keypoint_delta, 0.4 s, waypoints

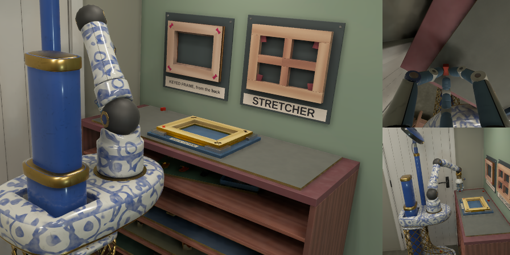R -318 486 1678, 0 100 0, 86 0 -51, 15, tips 0 -16 145, 14 8 145, -13 8 145. Base. Camera 519, 2 30 95, 100 -6 0

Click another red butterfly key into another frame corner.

R500506500507501496492501505t500506501i496498502m504498501 B500500500
